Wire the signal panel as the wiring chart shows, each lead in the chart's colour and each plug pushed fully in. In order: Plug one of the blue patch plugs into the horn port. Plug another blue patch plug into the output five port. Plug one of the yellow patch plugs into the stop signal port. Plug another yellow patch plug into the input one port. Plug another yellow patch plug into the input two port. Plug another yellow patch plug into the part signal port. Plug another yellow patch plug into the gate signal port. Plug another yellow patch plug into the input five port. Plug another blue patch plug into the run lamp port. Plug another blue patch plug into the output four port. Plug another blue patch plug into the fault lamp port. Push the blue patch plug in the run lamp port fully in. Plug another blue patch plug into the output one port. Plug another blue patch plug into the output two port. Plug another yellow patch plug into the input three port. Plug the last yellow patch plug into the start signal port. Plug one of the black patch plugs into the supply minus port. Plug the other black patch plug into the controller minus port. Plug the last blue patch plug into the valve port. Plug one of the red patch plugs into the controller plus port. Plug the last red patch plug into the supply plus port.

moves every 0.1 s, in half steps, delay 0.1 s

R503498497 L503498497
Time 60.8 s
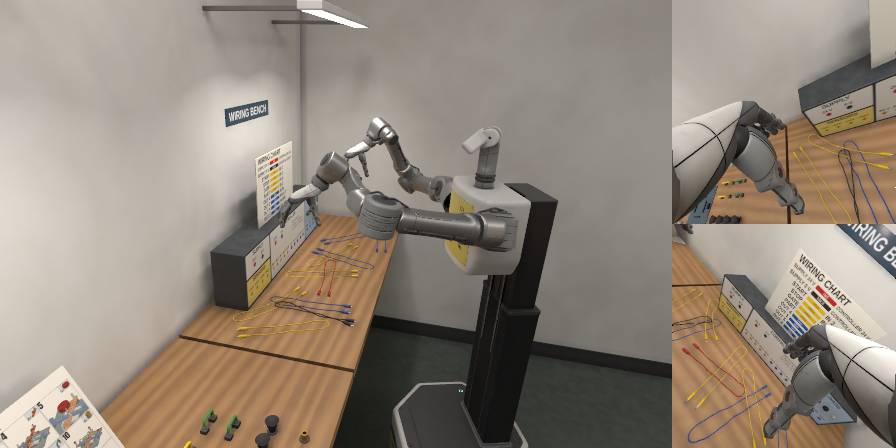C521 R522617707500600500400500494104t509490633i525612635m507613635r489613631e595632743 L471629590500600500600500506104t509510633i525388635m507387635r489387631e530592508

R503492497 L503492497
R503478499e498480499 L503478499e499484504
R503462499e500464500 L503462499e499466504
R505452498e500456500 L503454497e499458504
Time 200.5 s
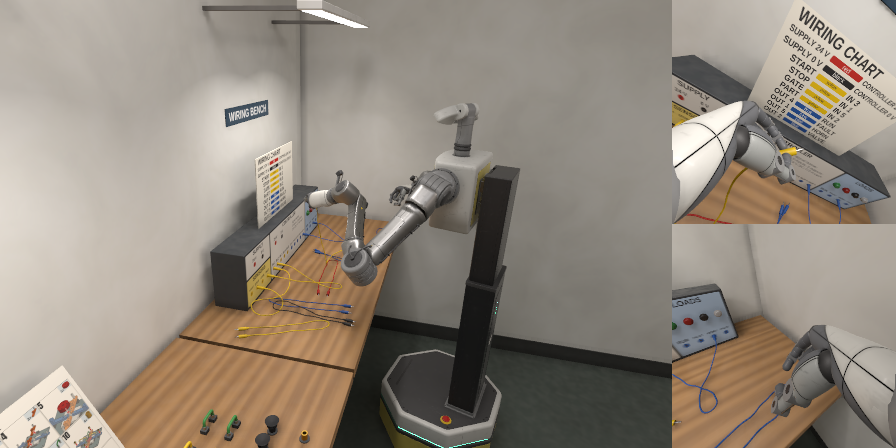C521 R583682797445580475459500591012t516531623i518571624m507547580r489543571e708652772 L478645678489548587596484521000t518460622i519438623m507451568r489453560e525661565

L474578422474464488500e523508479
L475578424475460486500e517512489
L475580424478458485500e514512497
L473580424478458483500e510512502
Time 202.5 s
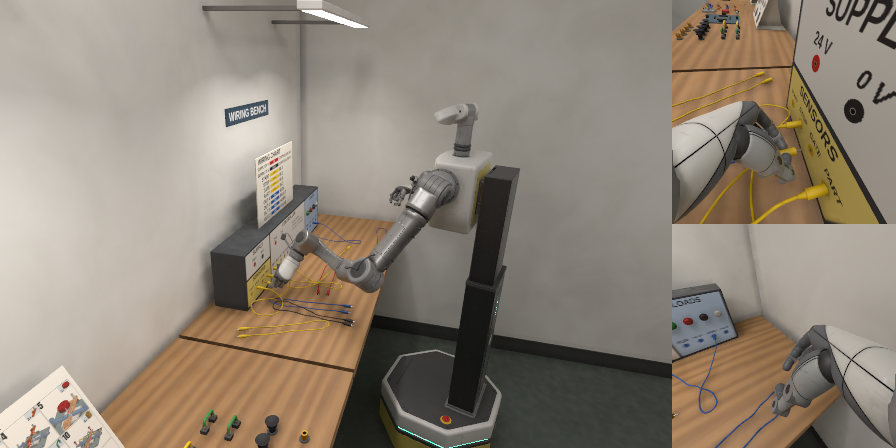C521 R582682797445580475459500591012t516531623i518571624m507547580r489543571e708652772 L437715632448580530520477595000t518460622i519438623m507451568r489453560e530674579

hold
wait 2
L501498503
hold
hold
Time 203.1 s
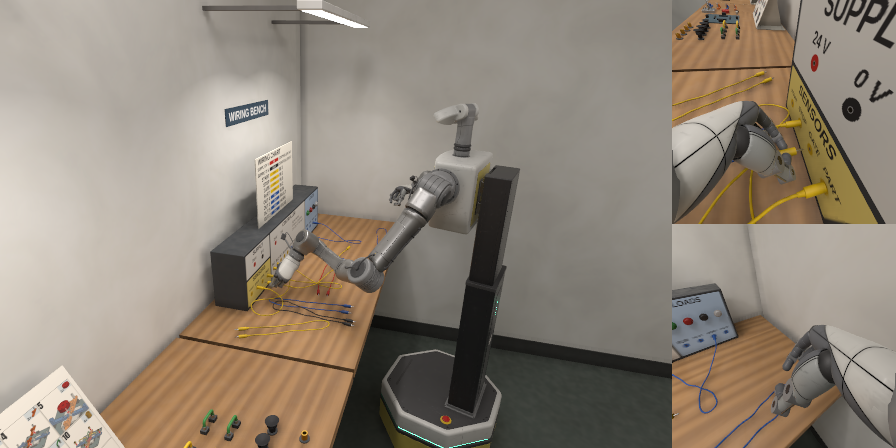C521 R582682797445580475459500591012t516531623i518571624m507547580r489543571e708652772 L437715632448580530520477595000t518460622i519438623m507451568r489453560e530674579

hold
hold
hold
L498498499500504500500
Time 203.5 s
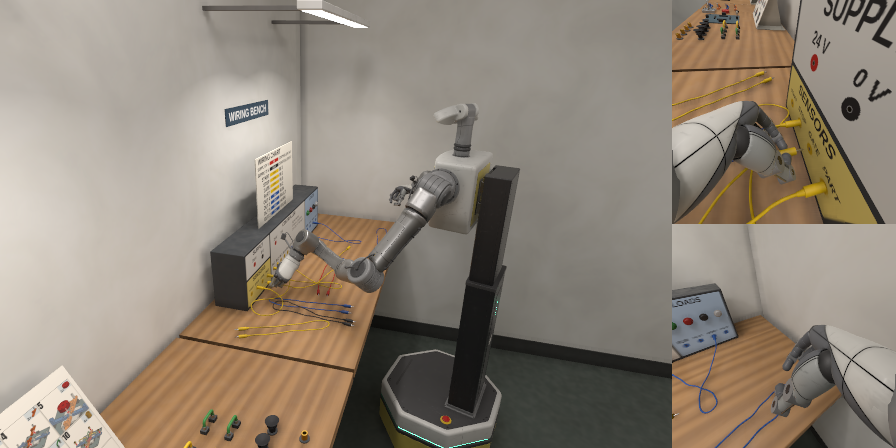C521 R582682797445580475459500591012t516531623i518571624m507547580r489543571e708652772 L437715632448580530520477595000t518460622i519438623m507451568r489453560e530674579

L493496502500508500500
L493496502
L493498502
L491498501
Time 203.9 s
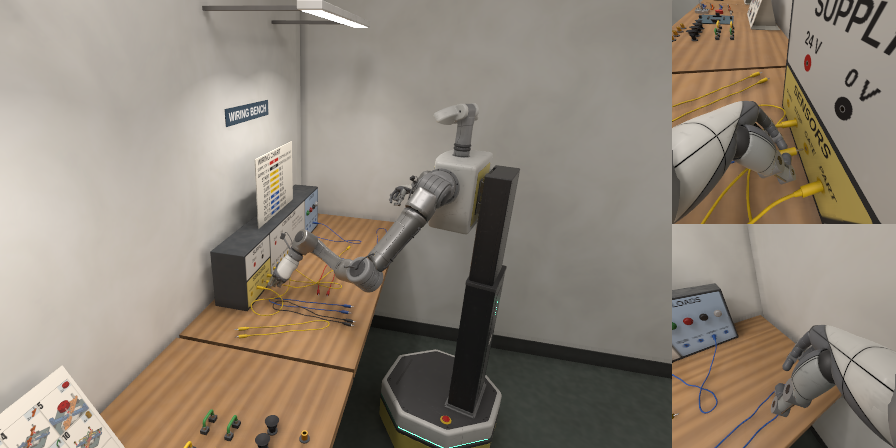C521 R582682797445580475459500591012t516531623i518571624m507547580r489543571e708652772 L435715633449580532524477595000t518460622i519438623m507451568r489453560e529674579

L491496501
L496498500
hold
hold
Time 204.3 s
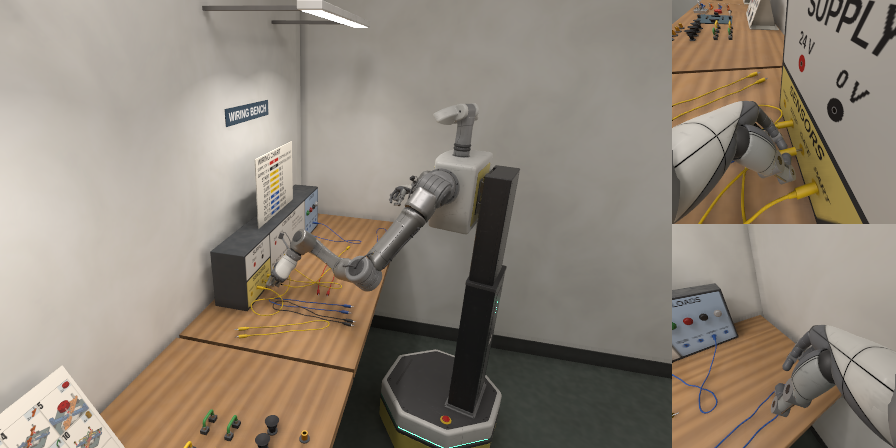C521 R582682797445580475459500591012t516531623i518571624m507547580r489543571e708652772 L434714633449580532524477595000t518460622i519438623m507451568r489453560e528673580

hold
hold
hold
hold
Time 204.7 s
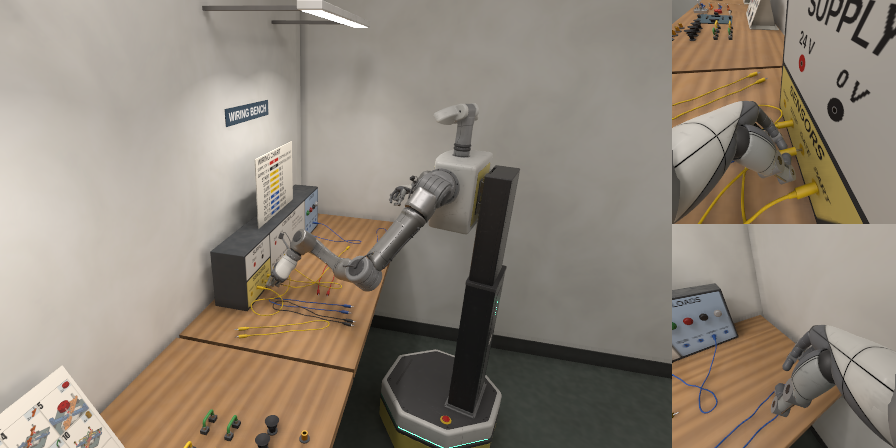C521 R582682797445580475459500591012t516531623i518571624m507547580r489543571e708652772 L434714633449580532524477595000t518460622i519438623m507451568r489453560e528673580

Lt502484493i504517491m500500501r500501501
L498498499t503476488i505523485
Lt503476488i505523485
L496498500t503475488i505524485r500500499
L491498501t503475488m500500499
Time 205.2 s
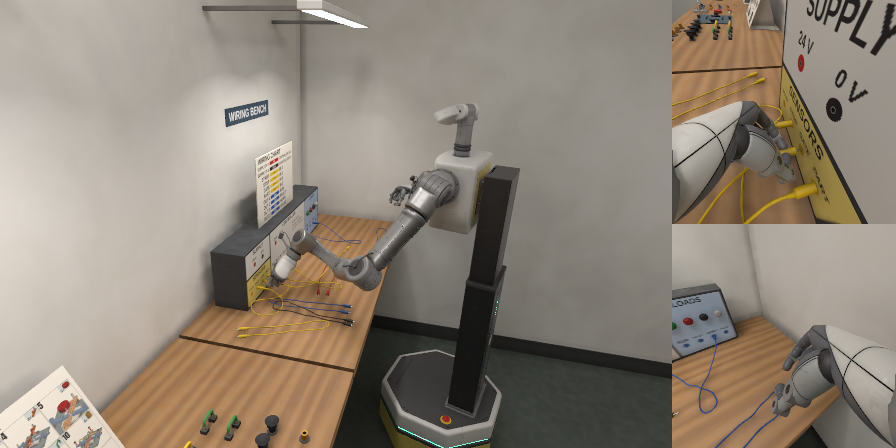C521 R583682797445580475459500591012t516531623i518571624m507547580r489543571e708652772 L434714634449580532524478595000t518460622i519439623m507451568r489454561e528673580

L489498502t503475488
L487498501t503475488
L486498503t503474487
L486498503t503474487e487490506
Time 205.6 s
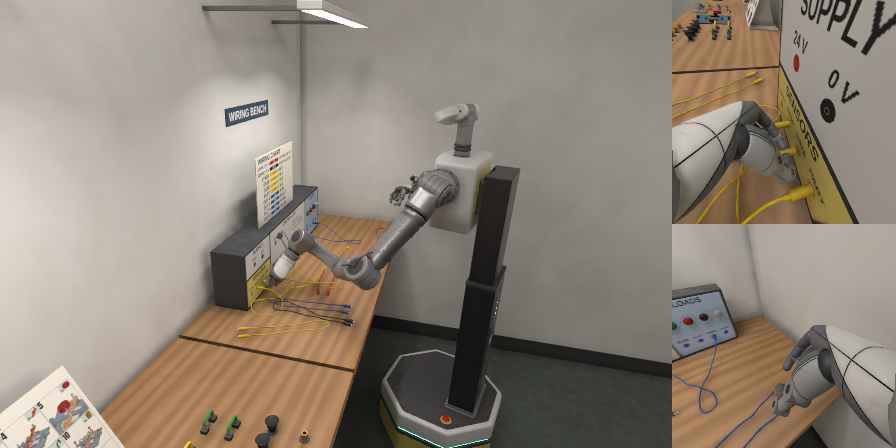C521 R583682797445580475459500591012t516531623i518571624m507547580r489543571e708652772 L432714634449580532524478595000t518460622i519439623m507451567r489454560e527673582

L489498502t503474487
Lt503474487
Lt503474487
Lt503474487
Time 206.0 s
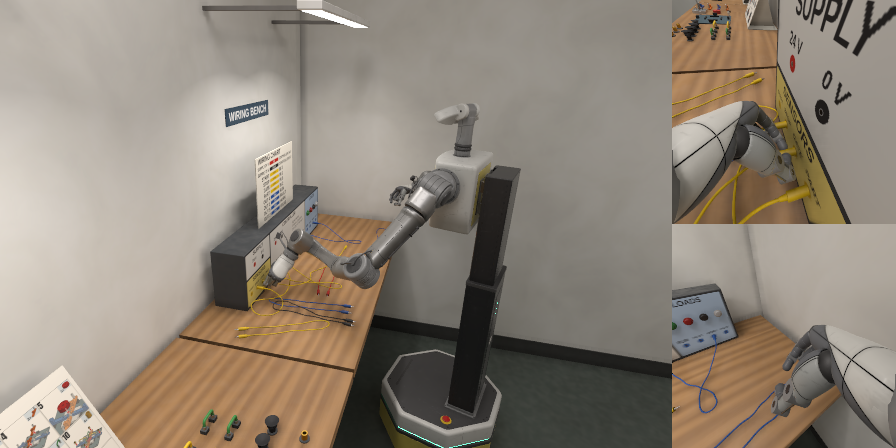C521 R583682797445580475459500591012t516531623i518571624m507547580r489543571e708652772 L432714634449580532524478595000t518460622i519439623m507451567r489454560e526672582

Lt503474487
Lt503474487
Lt503474487
Lt502480491i503518489
L496498500t501493498i501507497
L498498499t500501500i499500500
L500498500i499500500
Lt500501500i500499500
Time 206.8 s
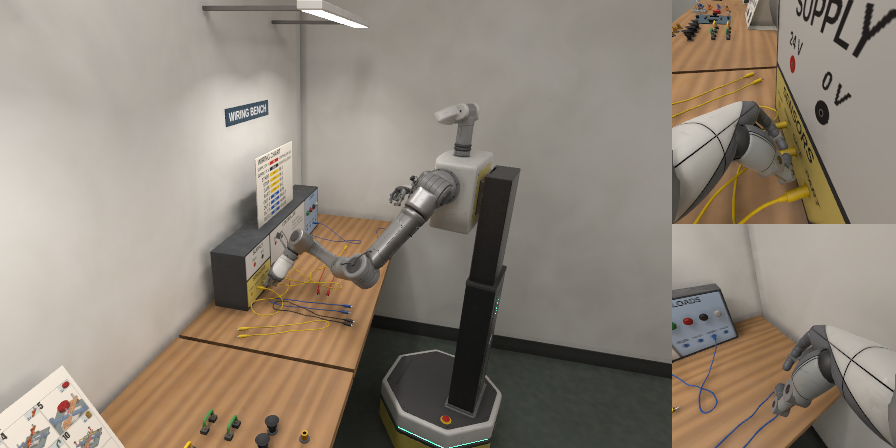C521 R582682798445580475459500591012t516531623i518571624m507547580r489543571e708652772 L431714634449580532524478595001t518461622i519438624m507451567r489454560e526672582

L503496499t500501500
L503490497t499503500i500497500
L508472490t499507500i499493500m500501504r500501503
L518452485i499493500m500502507r500502506
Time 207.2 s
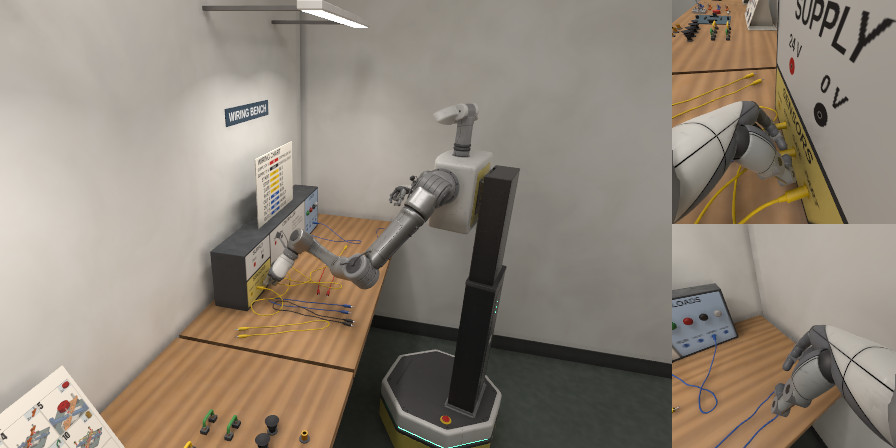C521 R582682798445580475459500591012t516531623i518571624m507547580r489543571e708652772 L432713634449580532524477594004t517463622i519435623m507451568r489454560e526671580

L544444480500506500500m500502508r500502508
L573446482497516501500m500500507r500501506e527492440
L592458500497526503500t500501500m500500505r500501505e533492435
L599472526495534502500e532496450
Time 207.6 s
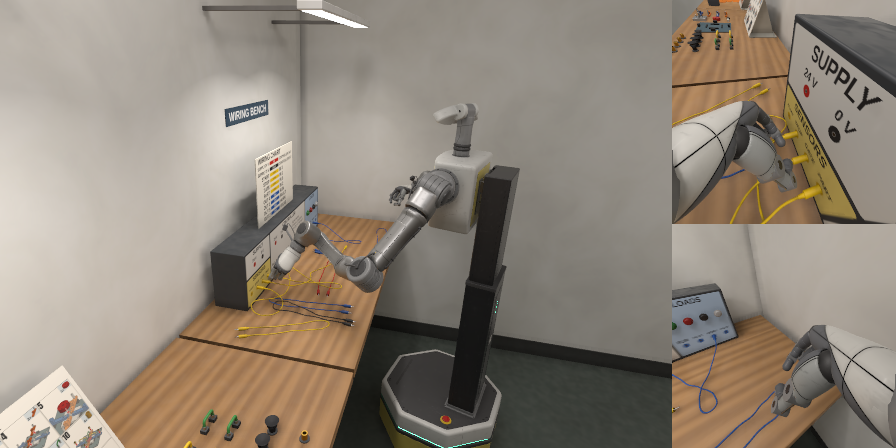C521 R583682797445580475459500591012t516531623i518571624m507547580r489543571e708652772 L446700632452580536534479592011t517469622i518429624m507453578r489456569e532670568

L589486559495538502500m500500502r500500502e520504480
L575496586496540500500e506508507
L565502599497540501500e496510522
L564504603497540503500e491512529
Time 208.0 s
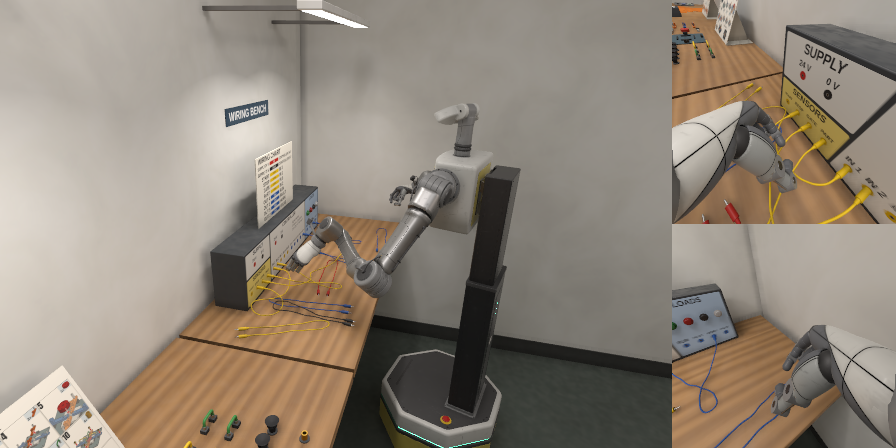C521 R583682797445580475459500591012t516531623i518571624m507547580r489543571e708652772 L462699646461580544557483581012t516469622i518429624m507453580r489457571e534672568

L562504602499540504500e490512533
L560502602499540504500e489512536
L562502602499542504500e489510541
L562502602499542504500e488510543
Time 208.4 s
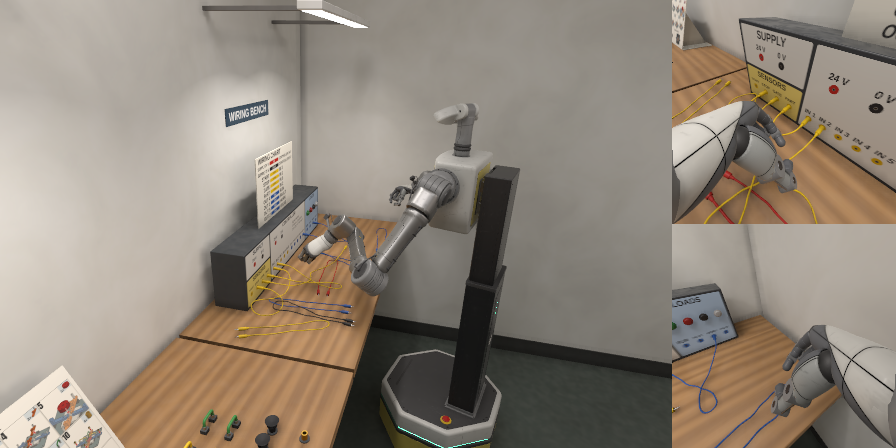C521 R583682797445580475459500591012t516531623i518571624m507547580r489543571e708652772 L476700669472581552578487561012t516469622i518429624m507453580r489457571e531674576

L560502602500540504500e485508546
L559504599500540504500e484508548
L560502602500540504500e485506552
L560502602500540504500e485504556
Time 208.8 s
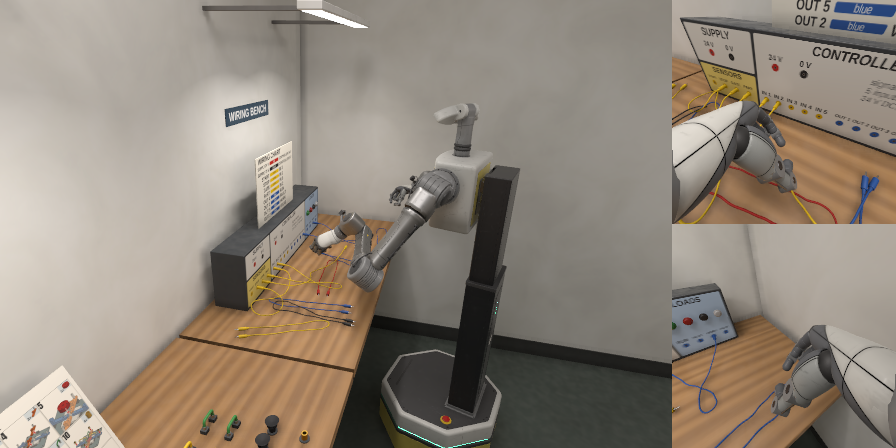C521 R582682798445580475459500591012t516531623i518571624m507547580r489543571e708652772 L490701692486581557593491535012t516469622i518429624m507453580r489457571e528676588

L560502602500540504500e485502558
L560502602502540505500e484500560
L560504602502540505500e485498563
L560506602502542505500e486496565
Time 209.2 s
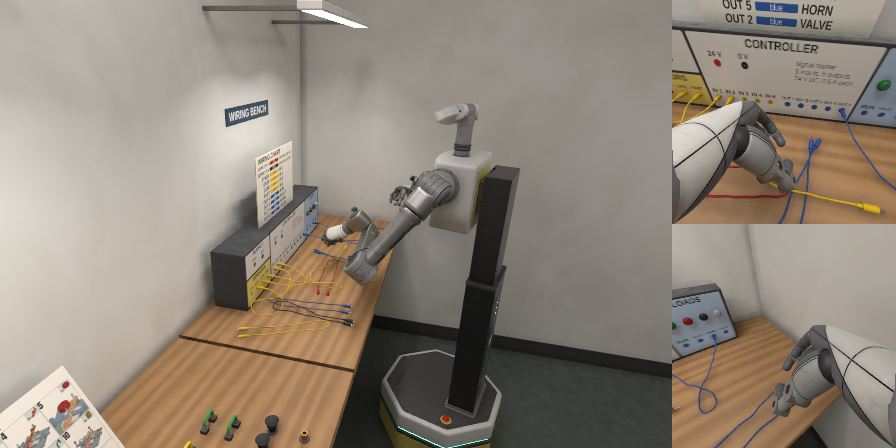C521 R583682798445580475459500591012t516531623i518571624m507547580r489543571e708652772 L503701715500581559600495506012t516469622i518429624m507453580r489457571e525676601

L557520598502542505500e490496560
L551538587503538503500e496498552
L533556555503532503500e502502529
L514564525503524503500e509506505
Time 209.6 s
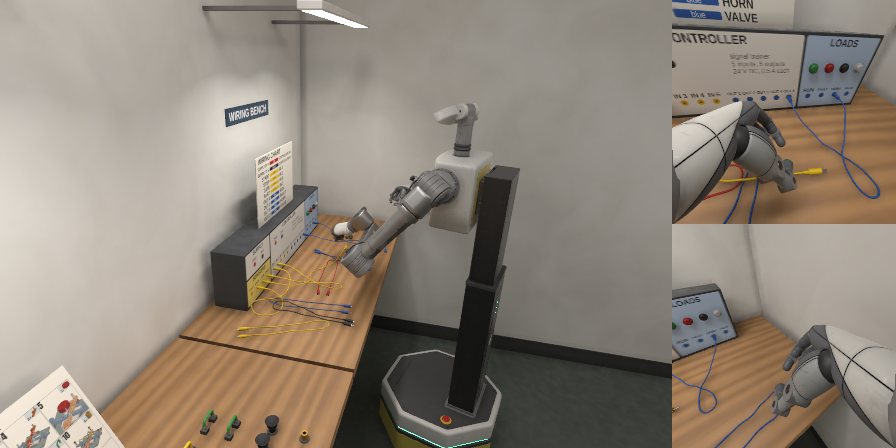C521 R583682798445580475459500591012t516531623i518571624m507547580r489543571e708652772 L515708735514580558597499477012t516469622i518429624m507453580r489457571e524676612

L504552506504512501500e511508498
L501532498
L501518496
hold
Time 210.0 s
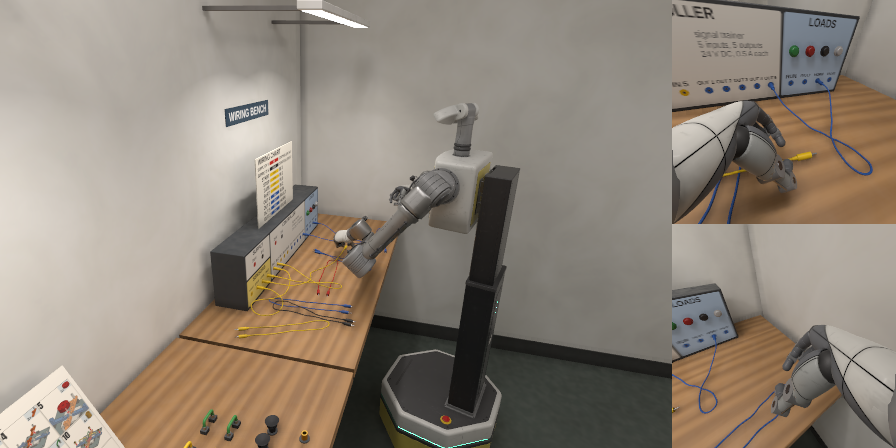C521 R583682797445580475459500591012t516531623i518571624m507547580r489543571e708652772 L516718737518580557595500470012t516469622i518429624m507453580r489457571e526678612

hold
hold
L501502513500502500500
L503506531500504500500
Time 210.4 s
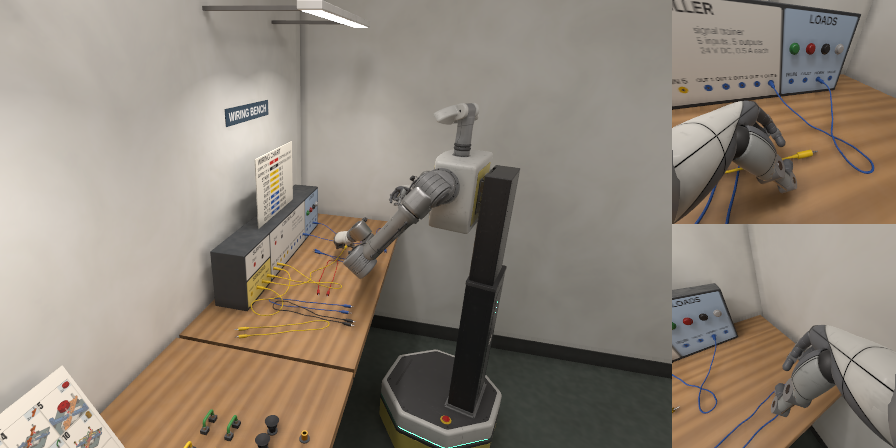C521 R583682798445580475459500591012t516531623i518571624m507547580r489543571e708652772 L517719738518580557595500469012t516469622i518429624m507453580r489457571e527678613

L504510542500504500500
L504516542500504500500
L502520529500504500500
L502524511e504502517
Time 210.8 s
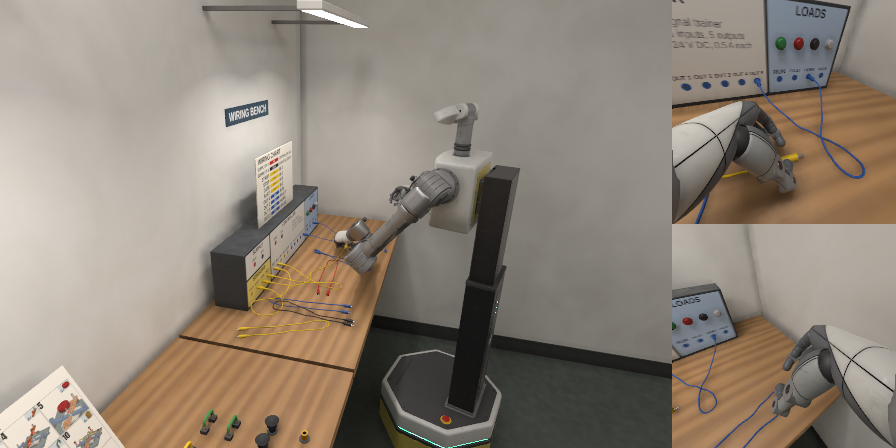C521 R583682798445580475459500591012t516531623i518571624m507547580r489543571e708652772 L517723747521580556594500466012t516469622i518429624m507453580r489457571e528678621

L500522500
L501516498
L501510498
L501504498
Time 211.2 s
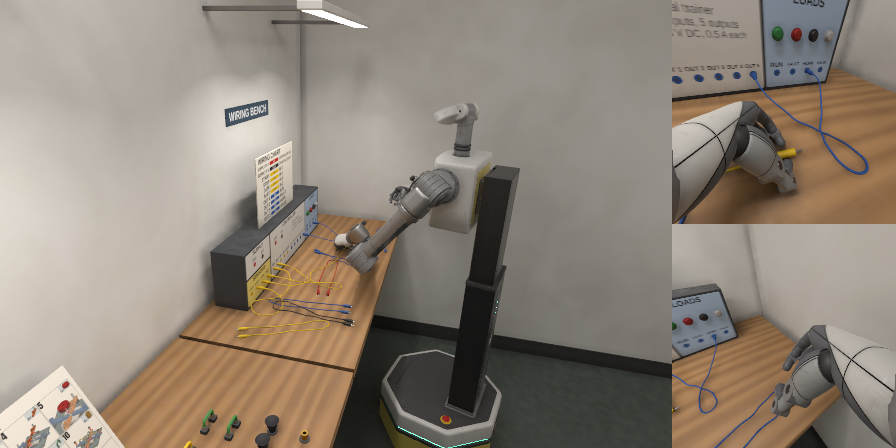C521 R583682798445580475459500591012t516531623i518571624m507547580r489543571e708652772 L518727748521580556594500466012t516469622i518429624m507453580r489457571e529679622

hold
Lt500499500i500502500
Lt500496500i500505500
hold
Lt501496500i501505500
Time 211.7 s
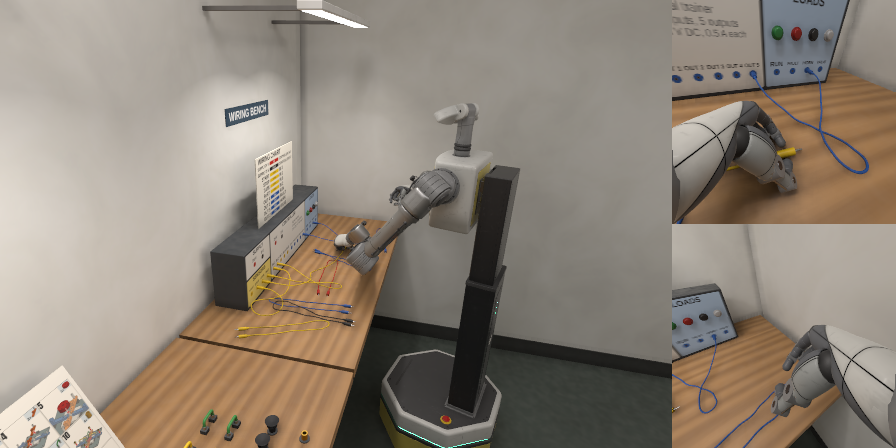C521 R583682798445580475459500591012t516531623i518571624m507547580r489543571e708652772 L517727748521580556594500466008t517467622i518432624m507453580r489457571e530679622

Lt501496500i501505500
hold
Lt500496500i500505500
Lt500501500i499500500
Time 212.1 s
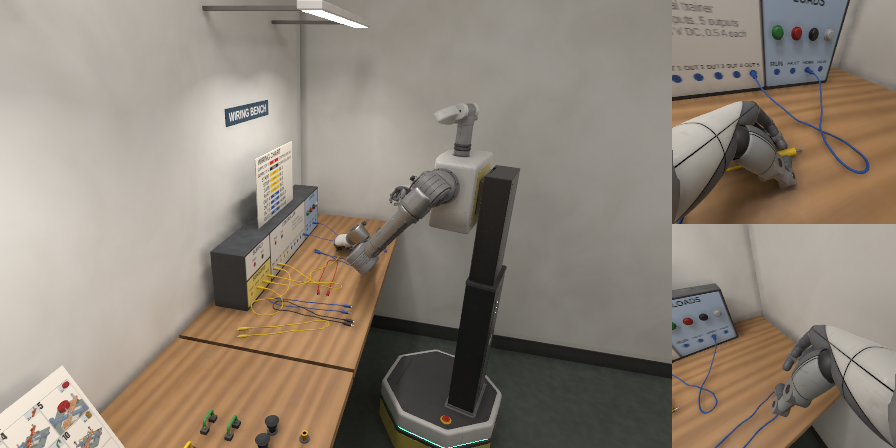C521 R583682798445580475459500591012t516531623i518571624m507547580r489543571e708652772 L517727747520580556594500466002t517463622i519437624m507453580r489457571e530679622

Lt500497499i500504498m500500499r500500499
Lt501492497i502508495m500500497r500500497
Lt501489497i502510495m500500496
Lt500492498i501507497r500500497
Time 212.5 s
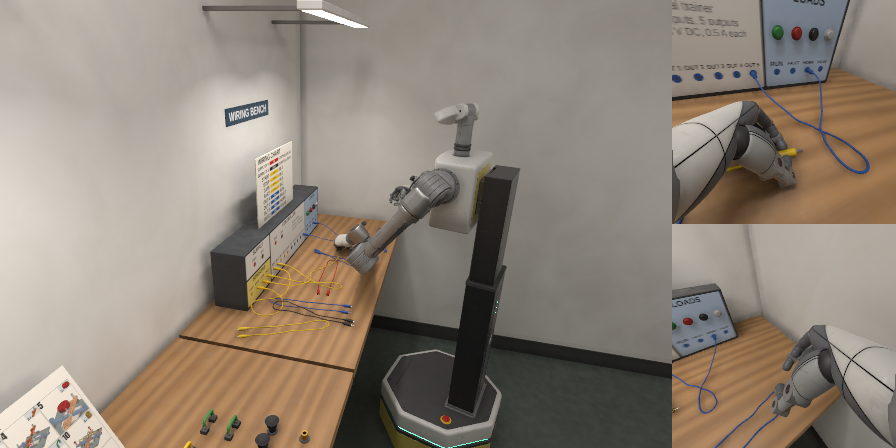C521 R583682798445580475459500591012t516531623i518571624m507547580r489543571e708652772 L517727747520580556594500466000t518462621i519439623m507453578r489456569e530680622

Lt500496499i500504499m500500497r500500497
Lt500497499i501503499m500500497r500500497
Lt500497499m500500497r500500497
Lt500497499m500500497r500499497
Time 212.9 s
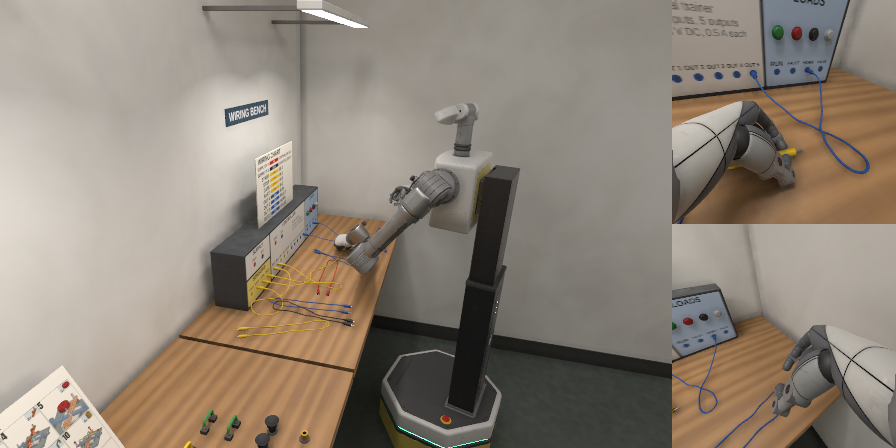C521 R583682798445580475459500591012t516531623i518571624m507547580r489543571e708652772 L517727747520580556594500466000t518462622i519439623m507453574r489456566e530679622

Lt500497499i500504498m500500497r500499497
hold
Lt500496499m500499498r500499498
hold
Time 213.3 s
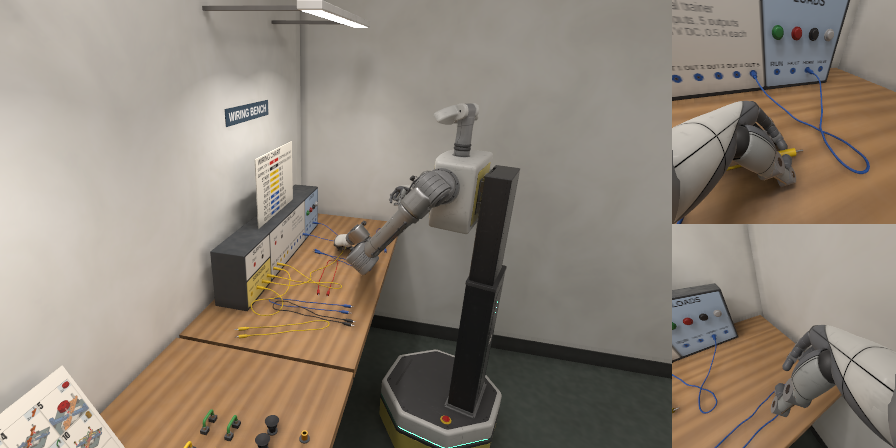C521 R583682798445580475459500591012t516531623i518571624m507547580r489543571e708652772 L517727747520580556594500466000t518462621i519439623m507452570r489455562e530679622

hold
L501488498
L501472498500498500500
L500454496500494500500
L498440493501486498500e489490507
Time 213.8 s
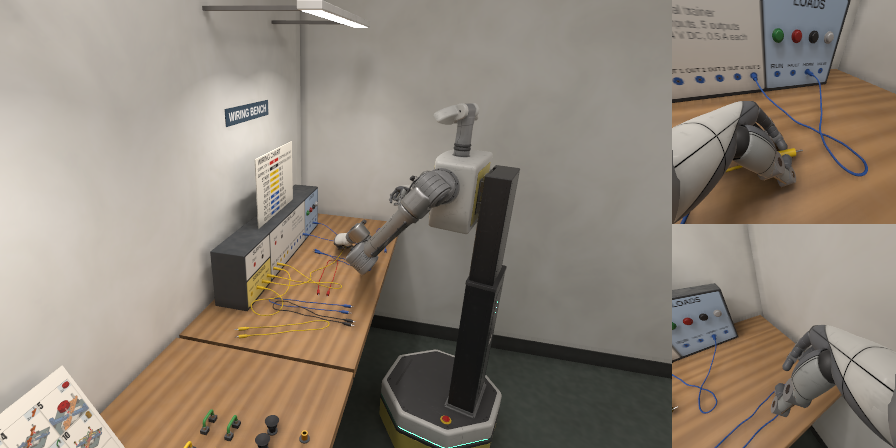C521 R583682798445580475459500591012t516531623i518571624m507547580r489543571e708652772 L517721747519580557595500468001t518462622i519439623m507452569r489455561e528679622

L490432486499468497500t500495498i501505498m500499499r500499500e500498513
L482432474498454495500t500494498i501506498e516508521
L468448460498448495500t500493498i501507497r500499499e522514517
L455468449498444495500t500492497i501508496m500500499e524516511
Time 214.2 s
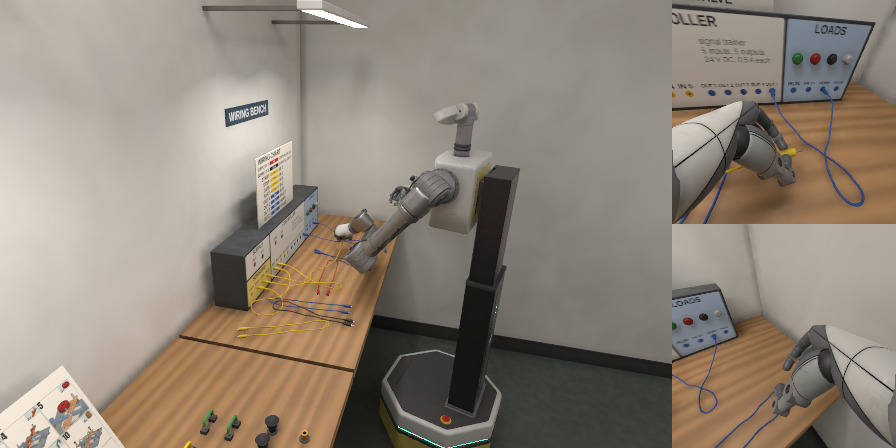C521 R583682798445580475459500591012t516531623i518571624m507547580r489543571e708652772 L513709743507580560600497493001t518462621i519439623m507451569r489454561e530680624

L449484442500444496500t500491497i502509496e524516509
L445494441500444496500t500490497i502510495e524514509
L445500441500444496500t500490497e523514513
L444502443500444496500t500489496e521512518
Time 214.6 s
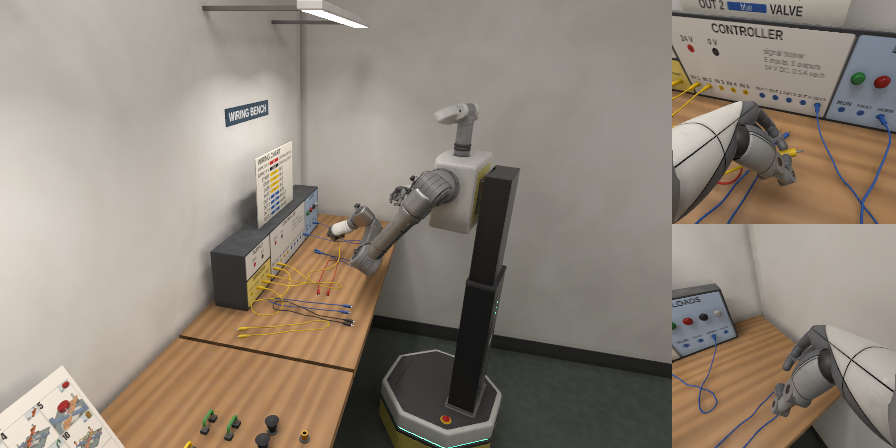C521 R583682798445580475459500591012t516531623i518571624m507547580r489543571e708652772 L501706731486580558594492534000t518462622i519440623m507451568r489453560e535683625

L444502443501444496500t501489496e518508520
L444500443502444494500t501489496i502510495e515504523
L443500440501444496500t501489496e512500526
L444500443501444496500t500489496e508498529
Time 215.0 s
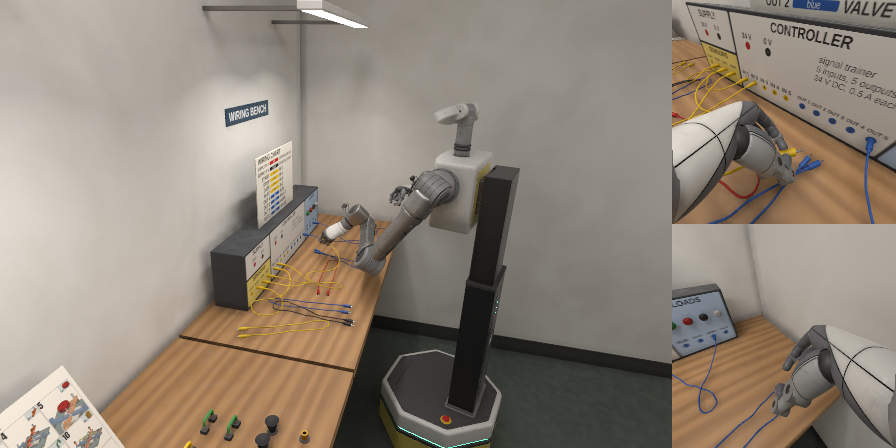C521 R583682798445580475459500591012t516531623i518571624m507547580r489543571e708652772 L488706718467580549572488568000t518461621i520440623m507451568r489453560e539684629

L442502444503444497500t500489496e503494531
L441504446503444497500t500489496e499490536
L435508452503446497500t500489496e493482540
L431516461503452499500t500489496e486476544
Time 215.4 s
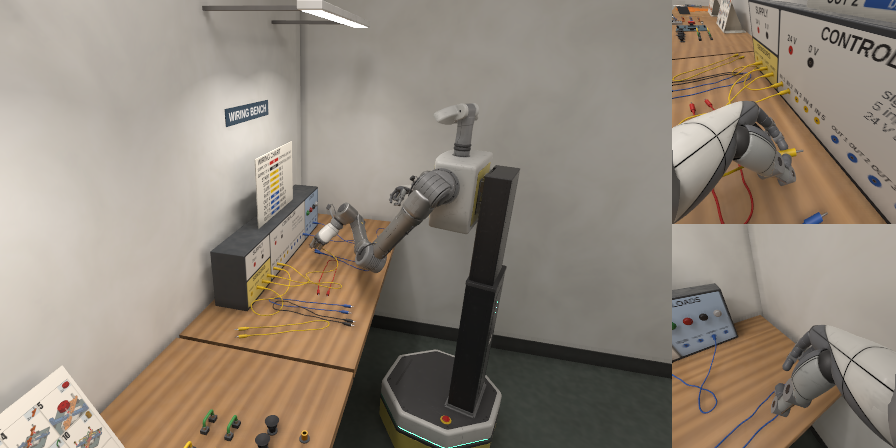C521 R583682798445580475459500591012t516531623i518571624m507547580r489543571e708652772 L474708706452581535538484591000t518461621i520440623m507451568r489453560e539682635

L432522477502470501500t500489496e479474535
L439526492500488500500t500489496e476478523
L456520498t500489496e481482516
L473514503t500489496
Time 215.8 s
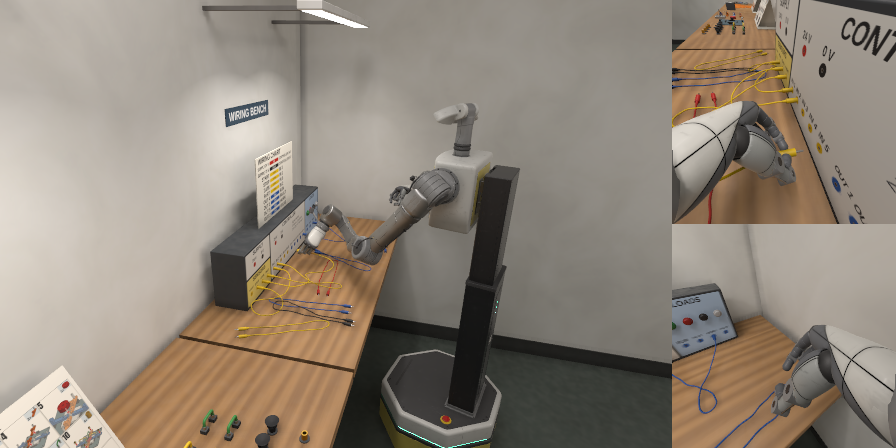C521 R582682798445580475459500591012t516531623i518571624m507547580r489543571e708652772 L459713703447581525520483596000t518461621i520440623m507451568r489453560e534678641

L486508503t500489496
L494502500t500489496
Lt500491497i501508496
Lt500495499i500505498
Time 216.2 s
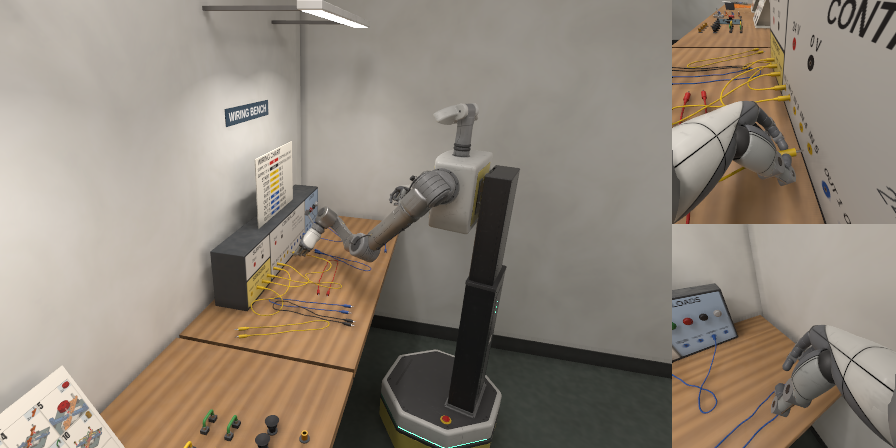C521 R583682798445580475459500591012t516531623i518571624m507547580r489543571e708652772 L456715703447581526520483596000t518461621i520440623m507451568r489453560e533677642

Lt500496499i500504499
Li500504498
Lm500500501r500500501
Lt500495498
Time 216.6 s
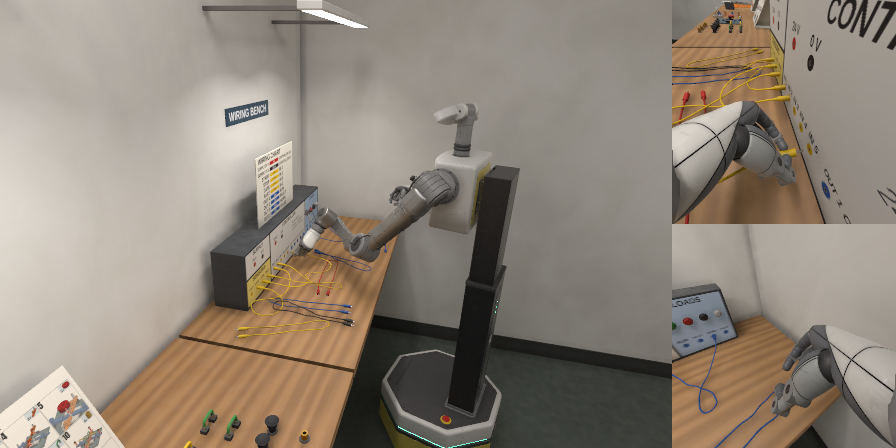C521 R583682798445580475459500591012t516531623i518571624m507547580r489543571e708652772 L456715703447581526520483596001t518462622i519439624m507451568r489453560e533677642

L499500497
L494500498
L492498499502502501500
L491498501
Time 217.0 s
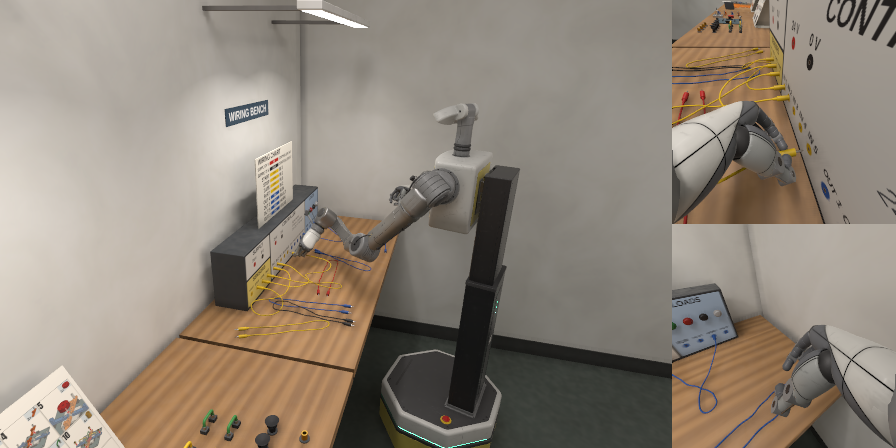C521 R583682798445580475459500591012t516531623i518571624m507547580r489543571e708652772 L455715703447580526521483596000t518462622i519439624m507451569r489453561e533676642

L492498499
L492498499
L492498499
hold
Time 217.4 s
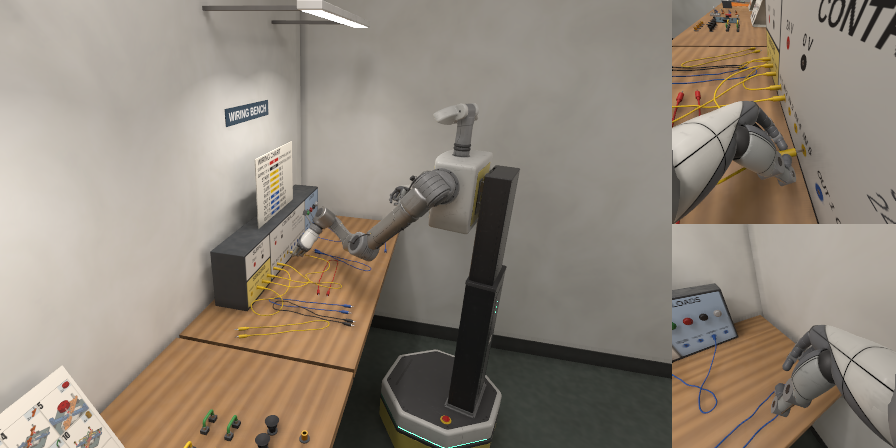C521 R583682798445580475459500591012t516531623i518571624m507547580r489543571e708652772 L453715704447580527521482596000t518462622i519439624m507451569r489453561e532675643

L498498499t500496499
hold
hold
hold
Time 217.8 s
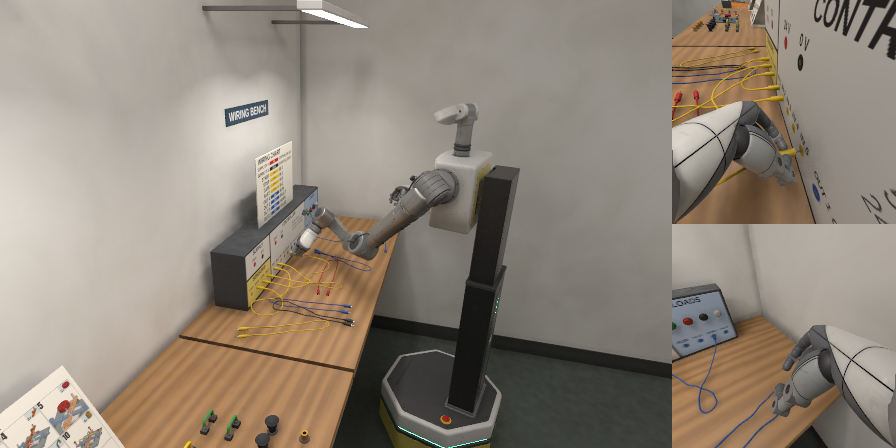C521 R583682798445580475459500591012t516531623i518571624m507547580r489543571e708652772 L453715704447580527521482596000t518462622i519439624m507451569r489453561e532675643

L499498497t500492497i502508496
Lt500489496i502511494
L496498499t500487495i502513493
L494498498t501485494i503515492
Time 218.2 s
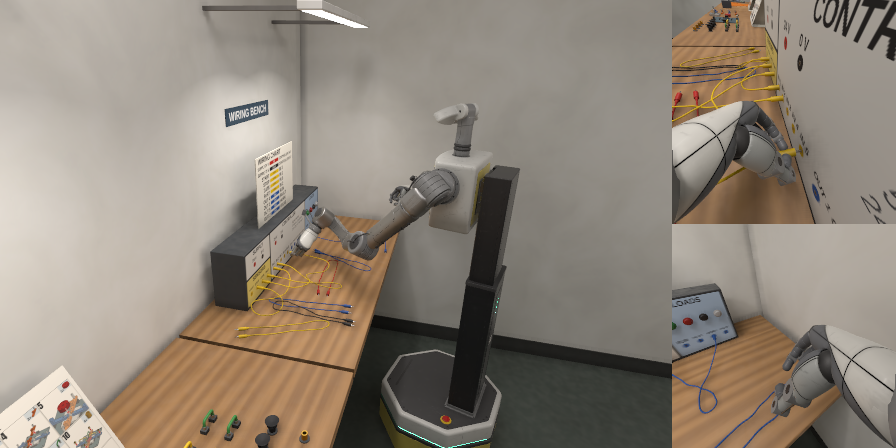C521 R583682798445580475459500591012t516531623i518571624m507547580r489543571e708652772 L453715704447580527521482596000t518461621i519440623m507451569r489453561e532675643

L492498499t501482493i503517491m500500499r500500499
L489498500t501480491i504519489
L487498501t502477490i503521487
L484498503t502475488i503523485
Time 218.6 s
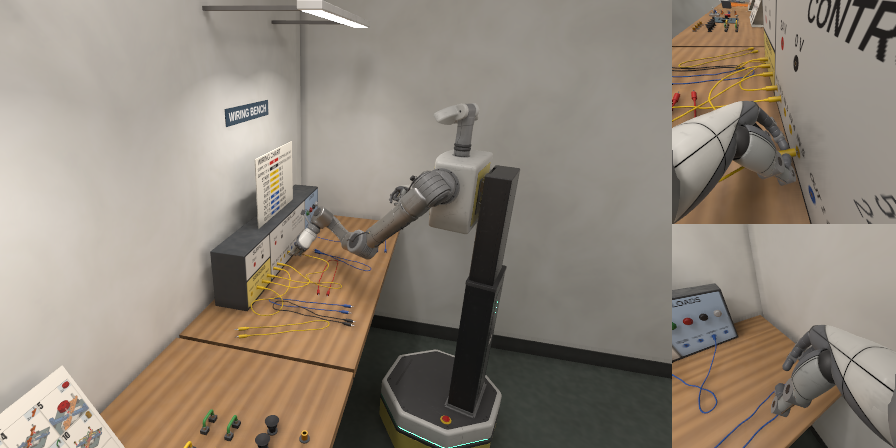C521 R583682798445580475459500591012t516531623i518571624m507547580r489543571e708652772 L451714705447580527521482596000t518461622i520440623m507451568r489453560e531674644

L487500501t502475488
L489500500t502475488
Lt502475488
Lt502475489
